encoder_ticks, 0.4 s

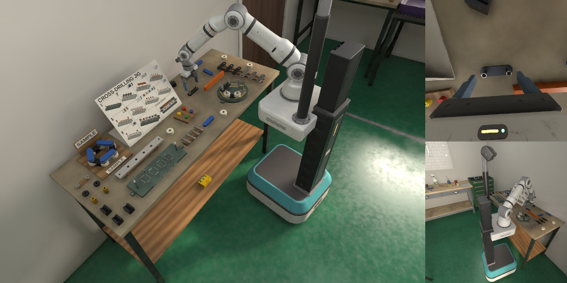R joints -26 49 85 0 47 17, 621 268 56, 0 0 -100, 15 -99 0, 92. Torso joints 540. Base. Camera -546 1135 1136, 51 -43 -75, -71 -70 -8
1757,2603,3010,2049,2578,2241,92,540,0,0,2048

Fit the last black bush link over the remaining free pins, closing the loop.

1757,2635,3012,2049,2544,2241,92,540,0,0,2048
